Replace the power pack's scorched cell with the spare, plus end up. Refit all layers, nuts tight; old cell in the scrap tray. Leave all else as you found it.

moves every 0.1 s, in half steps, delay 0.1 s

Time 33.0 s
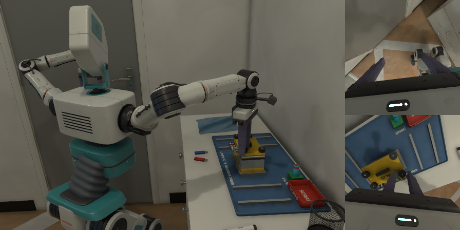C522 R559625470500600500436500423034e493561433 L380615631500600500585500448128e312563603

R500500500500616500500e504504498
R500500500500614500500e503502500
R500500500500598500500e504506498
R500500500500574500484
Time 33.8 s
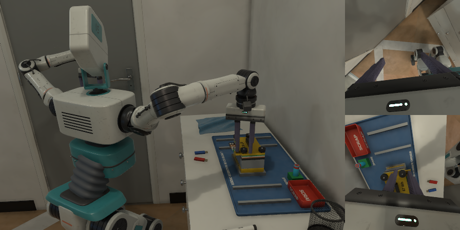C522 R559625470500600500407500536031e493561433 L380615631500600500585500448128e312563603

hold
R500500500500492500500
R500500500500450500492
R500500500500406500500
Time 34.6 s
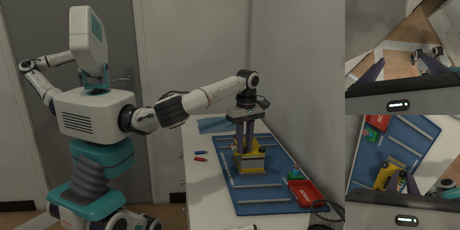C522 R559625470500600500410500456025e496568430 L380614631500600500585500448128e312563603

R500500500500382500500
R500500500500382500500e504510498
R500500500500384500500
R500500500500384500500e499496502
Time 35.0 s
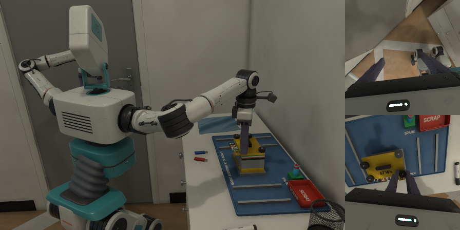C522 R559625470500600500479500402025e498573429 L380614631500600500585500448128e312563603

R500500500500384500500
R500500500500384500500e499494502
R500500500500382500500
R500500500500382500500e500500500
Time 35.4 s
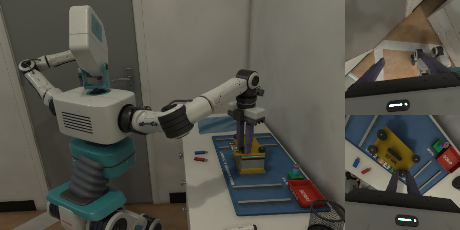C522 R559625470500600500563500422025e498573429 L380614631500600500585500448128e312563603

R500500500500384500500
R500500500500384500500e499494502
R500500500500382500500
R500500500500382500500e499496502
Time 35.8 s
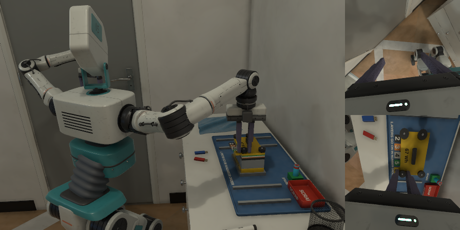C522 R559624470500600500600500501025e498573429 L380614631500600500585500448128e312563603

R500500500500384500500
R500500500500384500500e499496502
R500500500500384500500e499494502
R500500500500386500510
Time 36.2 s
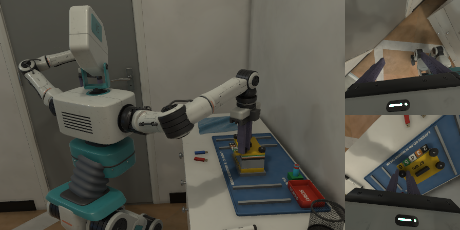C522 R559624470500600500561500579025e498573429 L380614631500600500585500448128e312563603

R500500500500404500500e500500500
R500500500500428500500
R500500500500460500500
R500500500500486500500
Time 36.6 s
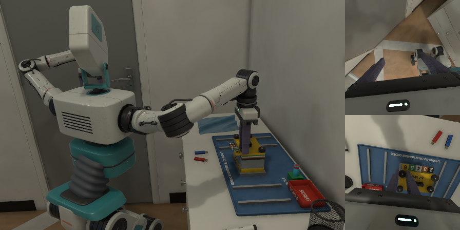C522 R559624470500600500493500600033e498573429 L380614631500600500585500448128e312563603

hold
R500500500
hold
hold
R500500500500548500500e492480504
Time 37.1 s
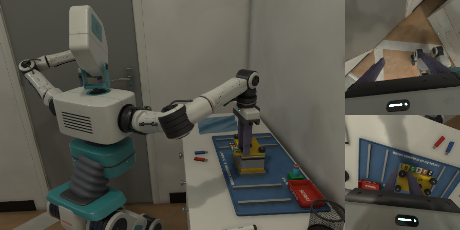C522 R559624470500600500487500599035e499574429 L380614631500600500585500448128e312563603

R500500500500596500500
R500500500500612500500
R500500500500614500500
R500500500500614500500
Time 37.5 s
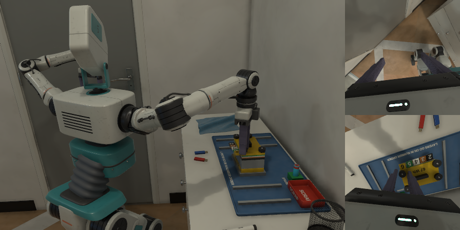C522 R559625470500600500553500585035e496568430 L380614631500600500585500448128e312563603

R500500500500612500500
R500500500500612500500e490476510
R500500500500612500500e493488505
R500500500500612500500e497498500
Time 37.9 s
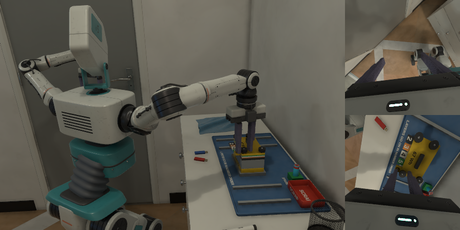C522 R559625470499600500599501514035e494561433 L380615631500600500585500448128e312563603

R500500500498612499500e497496500
R500500500498612499500e498502499
R500500500500614500500e501508496
R500500500501614498500e498500499
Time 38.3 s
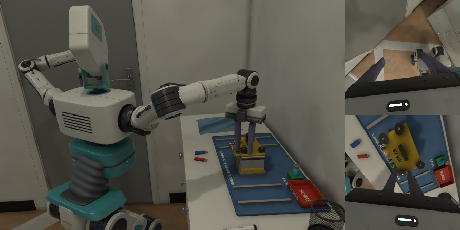C522 R559625470500600500575500434035e494561433 L380615631500600500585500448128e312563603

R500500500500612500500e498500499
R500500500500612500500e499498502
R502500501500612500500e500500500
R500500500500612500500e500500500
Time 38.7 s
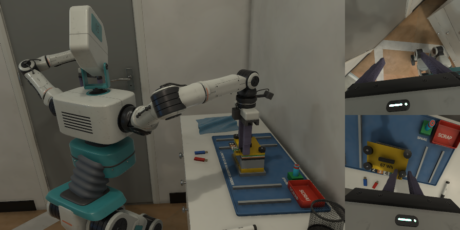C522 R559625470500600500498500400035e494561433 L380614631500600500585500448128e312563603

R500500500498612499500e499498502
R500500500498614499500e500500500
R500498500500614500500e501502498
R500500500500612500500e503502500
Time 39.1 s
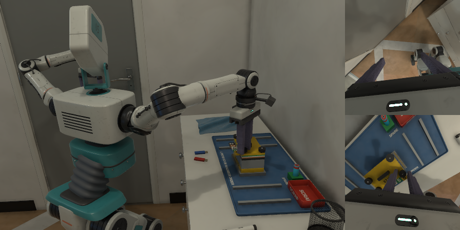C522 R559624470500600500422500437035e494561433 L380614631500600500585500448128e312563603

R500502500500612500500e501504498
R500500500500612500500e499496502
R498500499500608500500
R500500500500588500500
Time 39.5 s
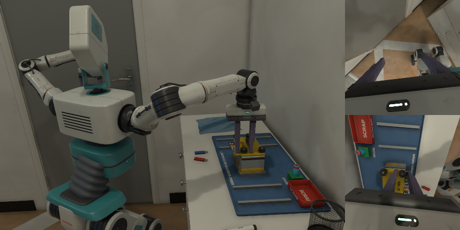C522 R559625470500600500402500518035e494561433 L380614631500600500585500448128e312563603

R500500500500560500483
R500500500500530500500
R500500500500510500500
hold
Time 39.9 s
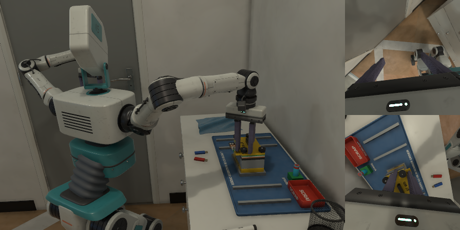C522 R559625470500600500416500554035e492555436 L380614631500600500585500448128e312563603

hold
hold
R500500500500490500500
R500498500500450500493e507526485
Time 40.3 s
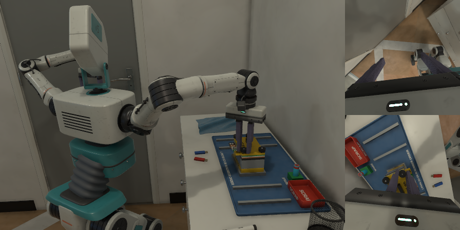C522 R559625470500600500415500553024e492555436 L380614631500600500585500448128e312563603

R500498500502406501504
R500500500502386501500
R500500500500384500500
R500500500502384501500
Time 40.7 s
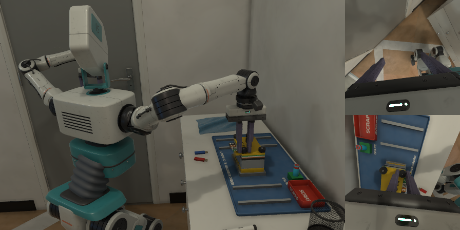C522 R559625470500600500401500485023e494562433 L380614631500600500585500448128e312563603

R500498500502384501500e516540487
R499500502500384500500
R499500502500384500500
R500500500500382500500
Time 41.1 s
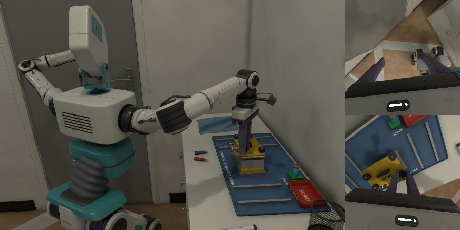C522 R559625470500600500449500414023e497570430 L380614631500600500585500448128e312563603

R500498500500382500500e504508498
R500500500500384500500e499496502
R498500499499384502500e499496502
R498500499499384502500e502498501
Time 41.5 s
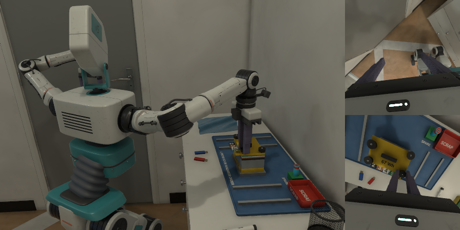C522 R559625470500600500536500407023e498573429 L380615631500600500585500448128e312563603

R498498499499384502500e500498500
R498498499500382500500
R498498499500382500500e502500501
R500498500499384502500e500494503
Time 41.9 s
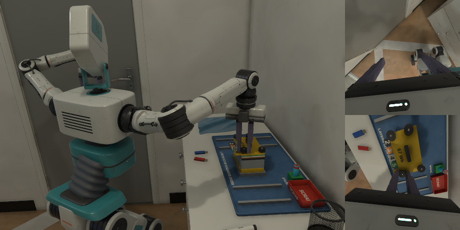C522 R559624471500600500595500470023e498574429 L380614631500600500585500448128e312563603

R500500500499384502500e500492503
R500498500500384500500
R500498500500384500500e499496502
R500500500500382500500
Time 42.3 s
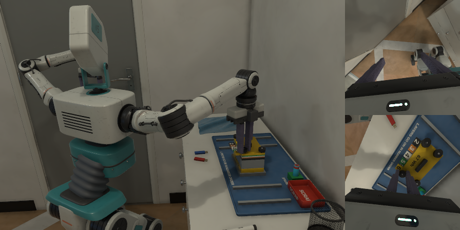C522 R559624470500600500583500556023e498574429 L380614631500600500585500448128e312563603

R500500500500382500500e499496502
R500498500499384502500
R500498500500388500500
R500496500500408500500
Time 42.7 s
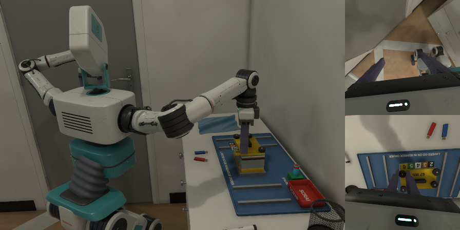C522 R559624470500600500509500600023e498573429 L380614631500600500585500448128e312563603

R501496498500436500500
R500496500500468500500
R500500500500490500500
R500500500
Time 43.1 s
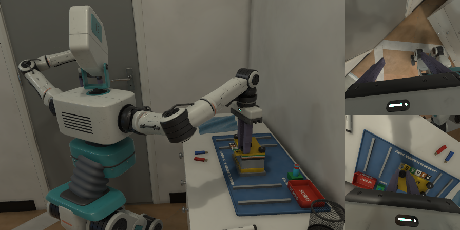C522 R559624470500600500469500595023e500577429 L380614631500600500585500448128e312563603

hold
R500498500500504500500
R500484500500520500500e496480505
R500470497500540500500e488454511
R500464487500564500500e480448512
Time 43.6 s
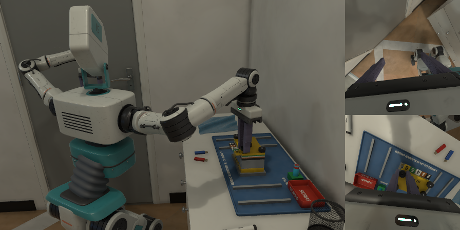C522 R559622470500600500475500597023e499575429 L380614631500600500585500448128e312563603

R500464474500582500500
R501482457500590500500
R499506448500592500500
R500530456500596500500e475500490
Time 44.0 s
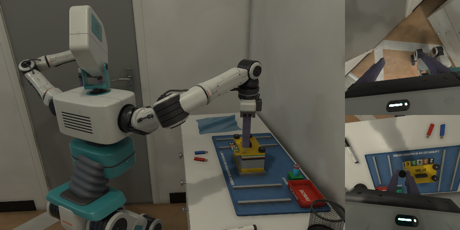C522 R559616465500600500532500595023e494566431 L380615631500600500585500448128e312563603

R500548472500598500500
R500564487498598499500
R498572496498598499500
R498576499500598500500
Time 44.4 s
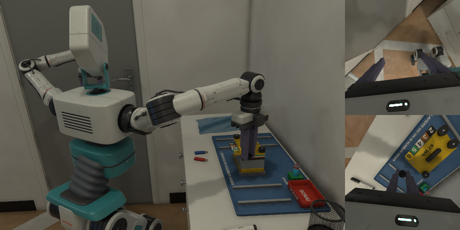C522 R559626458500600500588500547023e490565429 L380614631500600500585500448128e312563603

R500576500500596500500
R502566501500584500500
R500552500501568498500
R500534500500540497500
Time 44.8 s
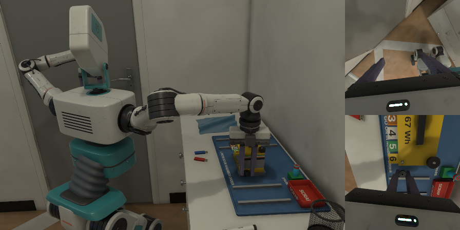C522 R559642458499600500598501478023e490562431 L380614631500600500585500448128e312563603

R500518500
R500512500
R500510500502500501511
R500506500
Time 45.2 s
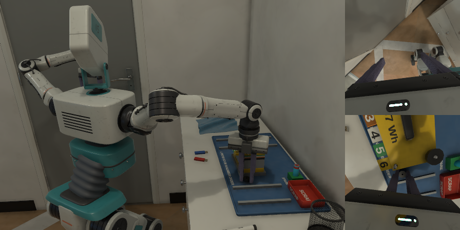C522 R559648458500600500592500461023e491562431 L380614631500600500585500448128e312563603

hold
hold
hold
hold
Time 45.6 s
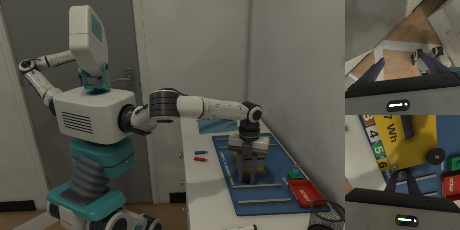C522 R559649458500600500592500461034e491563431 L380614631500600500585500448128e312563603

hold
hold
R500480500500536500500
R500460500500574500500
R500448500498590499500e490466518
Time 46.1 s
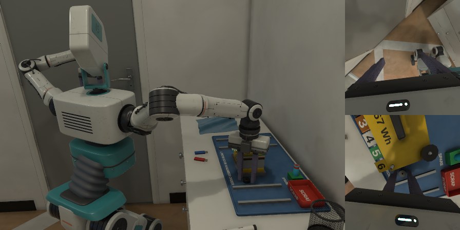C522 R559646458500600500583500444034e491561432 L380614631500600500585500448128e312563603

R502444501500598500500e492494501
R500444500500602500500e495528481
R500444500500602500500e500544474
R500444500500602500500e504526485
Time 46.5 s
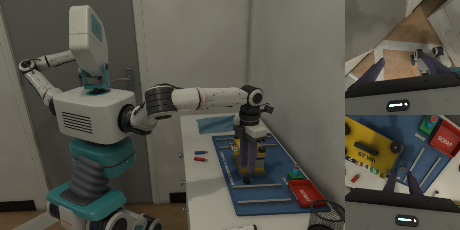C522 R559633458500600500522500403034e489560432 L380614631500600500585500448128e312563603

R500446500499602502500e507506498
R503452503499602502500e505482512
R509458508500602500500e509478518
R517466514500602500500e516482518
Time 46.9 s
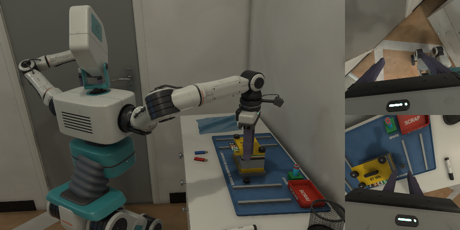C522 R560622458500600500447500415034e490562431 L380615631500600500585500448128e312563603

R524478517500602500500e521474525
R531490523500602500500e525468533
R537498528500602500500e535486526
R541504531500602500500e542494527
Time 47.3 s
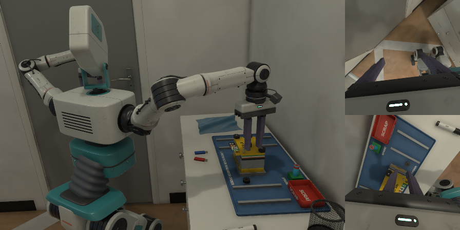C522 R565617463500600500402500478034e494556437 L380614631500600500585500448128e312563603

R543506533500598500500
R537506530500586500500
R529506524501568498500
R517504514501538498500
